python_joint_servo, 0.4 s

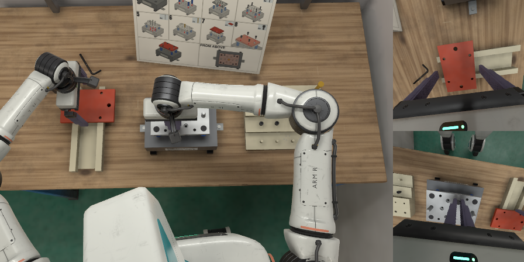R joints 98 15 -100 92 -83 82 -99, 445 -18 146, 0 0 -100, 10 100 0, 11. L joints 83 35 -94 68 -92 80 -62, 573 255 64, 0 0 -100, -100 10 0, 128. Torso joints 383. Base. Camera 178 -46 1104, 25 -3 -97, -12 -99 1
right.servo_j([1.706, 0.259, -1.747, 1.601, -1.443, 1.425, -1.725])
right.gripper.move(0.011)
left.servo_j([1.450, 0.608, -1.642, 1.184, -1.611, 1.400, -1.084])
left.gripper.move(0.128)
torso.move(0.383)
base.move(0.000, 0.000, 0.000)

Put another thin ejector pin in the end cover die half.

right.gripper.move(0.026)
